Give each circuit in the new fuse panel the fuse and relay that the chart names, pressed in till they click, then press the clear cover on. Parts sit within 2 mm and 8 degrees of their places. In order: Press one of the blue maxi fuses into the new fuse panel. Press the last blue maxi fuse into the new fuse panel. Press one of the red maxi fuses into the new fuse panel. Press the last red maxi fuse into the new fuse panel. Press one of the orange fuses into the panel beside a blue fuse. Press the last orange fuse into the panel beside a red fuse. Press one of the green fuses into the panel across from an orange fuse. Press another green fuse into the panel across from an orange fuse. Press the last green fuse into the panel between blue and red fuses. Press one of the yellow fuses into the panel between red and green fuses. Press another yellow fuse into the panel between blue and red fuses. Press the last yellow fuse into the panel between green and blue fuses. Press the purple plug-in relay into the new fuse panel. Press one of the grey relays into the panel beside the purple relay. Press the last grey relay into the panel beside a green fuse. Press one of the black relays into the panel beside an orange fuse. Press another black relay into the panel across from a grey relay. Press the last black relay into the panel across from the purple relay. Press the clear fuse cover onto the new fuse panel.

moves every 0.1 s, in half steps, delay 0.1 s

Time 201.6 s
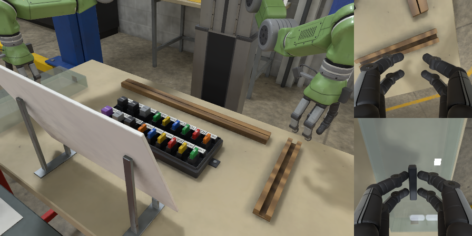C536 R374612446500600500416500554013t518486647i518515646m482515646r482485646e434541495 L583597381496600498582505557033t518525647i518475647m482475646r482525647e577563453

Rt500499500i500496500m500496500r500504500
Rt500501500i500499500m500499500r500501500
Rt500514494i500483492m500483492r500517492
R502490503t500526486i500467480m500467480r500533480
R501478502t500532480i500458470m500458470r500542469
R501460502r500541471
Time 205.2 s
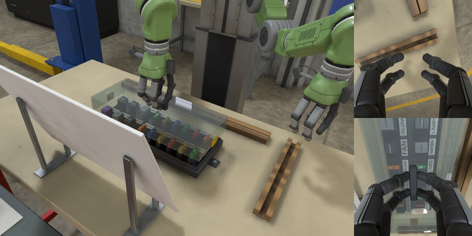C536 R487598405500600500554500584007t518489645i518512646m482512645r482489645e488550481 L583597381496600498582505557033t518525647i518475647m482475646r482525647e577564453

hold
hold
R500496504
hold
R499500503502500499500
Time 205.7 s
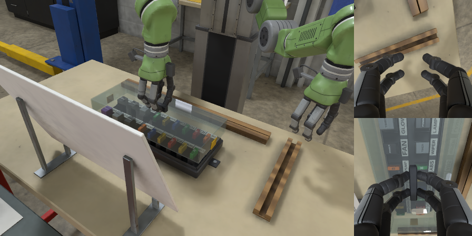C536 R486599405500600500554500584007t518489645i518512646m482512645r482489645e488551482 L583597381496600498582505557033t518525647i518475647m482475646r482525647e577564453

R498504501
R498508501
R499510503
R499512503
R499512503
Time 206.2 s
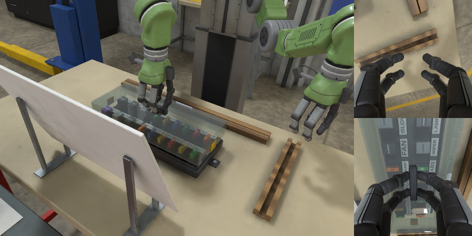C536 R486601405500600501554499584007t518489645i518512646m482512645r482489645e488552481 L583597380496600498582505557033t518525647i518475647m482475646r482525647e577564453

R500510504
R500508504
R499504503
R499500503
R499496503500500500500
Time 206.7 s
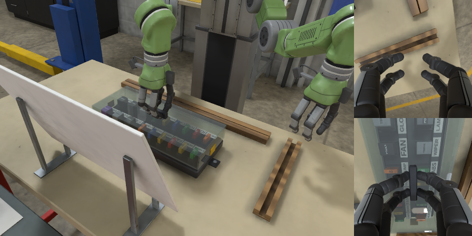C536 R486604405500600501554499584007t518489645i518512646m482512645r482489645e488553481 L583597381496600498582505557033t518525647i518475647m482475646r482525647e577564453

hold
R499498503
R498504504
R498508504
R498512504
R499512503
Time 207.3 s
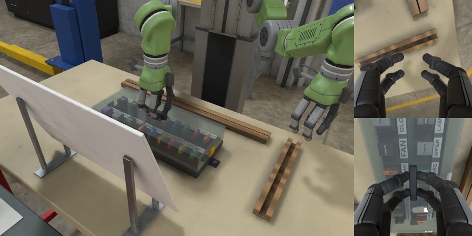C536 R486606405500600501554499584007t518489645i518512646m482512645r482489645e488554481 L583597381496600498582505557033t518525647i518475647m482475646r482525647e577564453

R500516504
R500520504
R499524506
R499526506
Rt500529482i500459471r500540472
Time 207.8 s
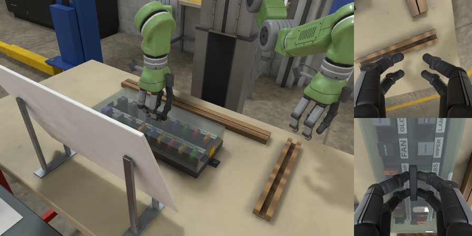C536 R486606405500600500554500584007t519489645i518512645m482512645r482489645e488554481 L583597381496600498582505557033t518525647i518475647m482475646r482525647e577564453

hold
hold
R500514504
R500504504
R500498504
R500494504
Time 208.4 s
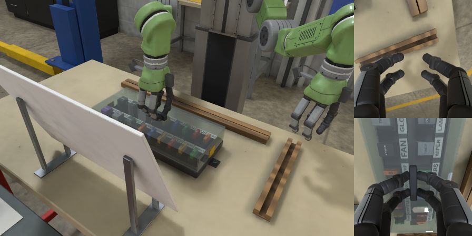C536 R486606405500600501554499584007t519489645i518512645m482512645r482489645e488554481 L583597381496600498582505557033t518525647i518475647m482475646r482525647e577564453

R500492504
R500490504
hold
hold
R500496504t500516492i500477488m500477488r500523488
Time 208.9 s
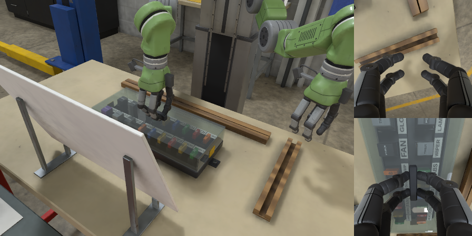C536 R486606405500600501554499584007t519489645i518512645m482512645r482489645e488554481 L583597380496600498582505557033t518525647i518475647m482475646r482525647e577564453

R500500504t500500499i500499500m500499500r500501500
Rt500499500i500501500m500501500r500499500
Rt500499500i500501500m500501500r500499500
Rt500499500i500501500m500501500r500499500
R499498503t500498500i500502500m500502500
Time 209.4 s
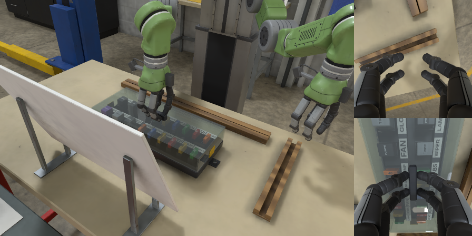C536 R486606405500600501554499584013t519486646i518515646m482514646r482486646e488554481 L583597381496600498582505557033t518525647i518475647m482475646r482525647e577564453

R499496503t500491500i500509500m500509500r500491500
R499492503500498500500t500487500i500513500m500513500r500484500
R500480504r500488500
R497466507500500500500
R488450515t500498501
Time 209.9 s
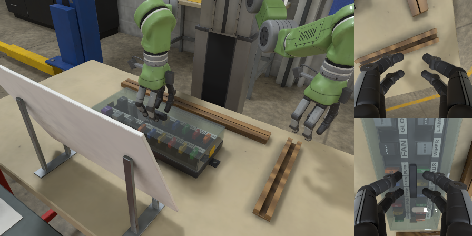C536 R486603405500600501553499585037t519473646i518527646m482526646r482473646e488553481 L583597381496600498582505557033t518525647i518475647m482475646r482525647e577564453

R474442526
R451446546
R429458564
R416478577e469494555 Le501502497
R414492581
